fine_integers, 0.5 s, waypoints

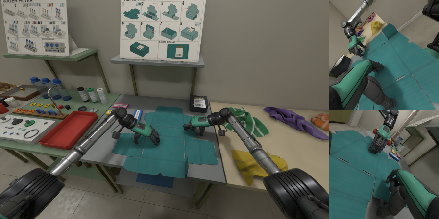R 561 -119 10, 6 21 -98, 22 95 22, 31, tips 15 14 108, 16 77 108, 6 43 75, -10 40 66, -21 39 60. L 474 132 16, 2 -2 -100, -1 100 -2, 96, tips 16 8 123, 21 -106 124, 4 -106 125, -12 -107 122, -28 -104 102. Base. Head 4 38. Camera 99 5 561, 77 6 -63, 7 -100 0
56116,-11859,1037,3465,30666,3347,3097,1503,1424,10760,1606,7703,10784,624,4340,7465,-962,3979,6636,-2074,3899,5977,47408,13193,1554,-112,31258,-290,9600,1627,768,12265,2106,-10571,12421,429,-10612,12502,-1250,-10690,12154,-2810,-10439,10221,0,0,0,709,6556

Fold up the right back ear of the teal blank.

56227,-9288,4103,3472,30693,3428,2558,1730,1957,10518,1606,7714,10789,697,4340,7411,-978,4013,6616,-2131,3899,5977,47272,13297,645,-158,31372,42,9570,1630,688,12285,2108,-10568,12423,315,-11210,12505,-1250,-10691,12154,-2810,-10438,10221,-1,16,6,713,6555
